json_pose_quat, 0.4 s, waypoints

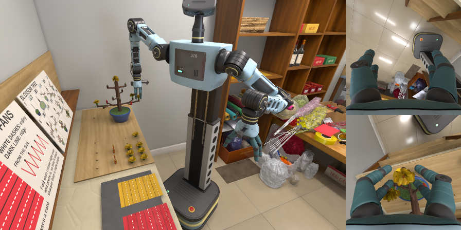R 38 -539 199, -1 0 -100, 69 73 0, 45, tips 19 -31 131, 19 30 131, -19 30 131, -19 -30 131. L 259 397 286, 0 0 -100, 0 -100 0, 112, tips 19 66 131, 19 -66 131, -19 -66 131, -19 66 131. Base. Camera 897 556 751, -68 -57 -47, -65 76 2
{"right": {"position": [0.038, -0.539, 0.199], "rotation": [0.004, -0.369, -0.930, 0.000], "gripper": 0.045, "thumb": [0.019, -0.031, 0.131], "index": [0.019, 0.030, 0.131], "middle": [-0.019, 0.030, 0.131], "ring": [-0.019, -0.030, 0.131]}, "left": {"position": [0.259, 0.397, 0.286], "rotation": [0.000, 1.000, 0.000, -0.001], "gripper": 0.112, "thumb": [0.019, 0.066, 0.131], "index": [0.019, -0.066, 0.131], "middle": [-0.019, -0.066, 0.131], "ring": [-0.019, 0.066, 0.131]}, "base": [0.000, 0.000, 0.000]}

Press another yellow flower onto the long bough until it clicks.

{"right": {"position": [0.046, -0.530, 0.240], "rotation": [0.001, -0.381, -0.925, -0.003], "gripper": 0.044, "thumb": [0.019, -0.030, 0.131], "index": [0.019, 0.031, 0.131], "ring": [-0.019, -0.031, 0.131]}}
